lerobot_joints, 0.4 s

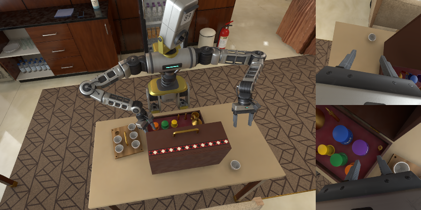R joints 80 69 -111 136 -128 51 31, 330 -178 104, 27 30 -91, 73 -68 0, 50. L joints 87 75 -83 117 -107 71 40, 473 315 259, 48 -4 -87, -9 -100 0, 70. Torso joints 448. Base. Camera 950 -186 1105, -64 6 -77, 16 99 -5
{"right_j1.pos": 79.5, "right_j2.pos": 68.6, "right_j3.pos": -111.0, "right_j4.pos": 135.8, "right_j5.pos": -128.3, "right_j6.pos": 50.8, "right_j7.pos": 31.2, "right_grip.pos": 46, "left_j1.pos": 87.3, "left_j2.pos": 74.5, "left_j3.pos": -83.1, "left_j4.pos": 117.4, "left_j5.pos": -107.0, "left_j6.pos": 71.4, "left_j7.pos": 40.2, "left_grip.pos": 63, "t1.pos": 448.2, "forward.pos": 0.0, "left.pos": 0.0, "turn_left.pos": 0.0}

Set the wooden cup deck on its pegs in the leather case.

{"right_j1.pos": 81.9, "right_j2.pos": 73.7, "right_j3.pos": -111.5, "right_j4.pos": 133.8, "right_j5.pos": -123.1, "right_j6.pos": 57.5, "right_j7.pos": 36.8, "right_grip.pos": 46, "left_j1.pos": 87.1, "left_j2.pos": 74.5, "left_j3.pos": -83.2, "left_j4.pos": 117.4, "left_j5.pos": -107.2, "left_j6.pos": 71.2, "left_j7.pos": 40.3, "left_grip.pos": 63, "t1.pos": 449.7, "forward.pos": 0.0, "left.pos": 0.0, "turn_left.pos": 0.0}
